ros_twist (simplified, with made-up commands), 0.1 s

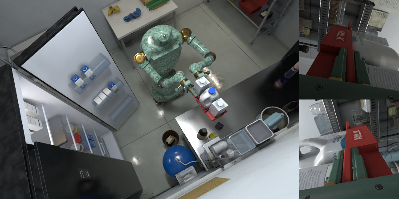R 674 -24 1237, 100 9 0, 0 -1 -100, 12. L 672 84 1237, 100 -6 0, 0 0 100, 12. Base. Camera 1092 -397 2518, -41 4 -91, 44 88 -16

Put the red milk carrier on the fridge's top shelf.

right_twist: {linear: {x: 0.027, y: -0.026, z: 0.198}, angular: {x: 0.02, y: 0.03, z: 0.03}}
right_gripper: {position: 0.000}
left_twist: {linear: {x: 0.023, y: -0.031, z: 0.200}, angular: {x: -0.01, y: 0.00, z: 0.03}}
left_gripper: {position: 0.000}
cmd_vel: {linear: {x: 0.000, y: 0.000}, angular: {z: 0.00}}
